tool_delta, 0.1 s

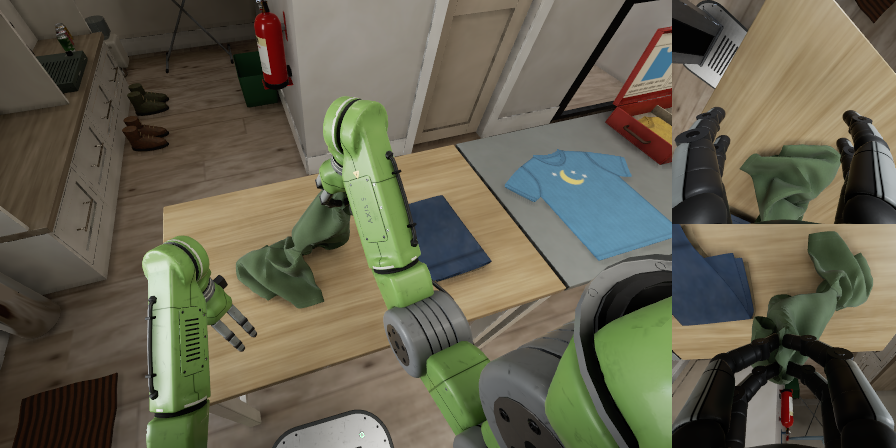R 8 524 461, -8 94 33, -97 0 -25, 0, tips 18 -9 144, 18 5 142, -18 7 144, -18 -9 144. L -252 699 247, 0 100 0, -81 0 59, 126, tips 18 74 147, 18 -74 147, -18 -74 147, -18 74 147. Base. Camera 1650, 0 81 59, 100 0 0

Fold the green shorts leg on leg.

R500500500500500500500t500528482i500464473m500460470r500540471 L500500500 B500500500
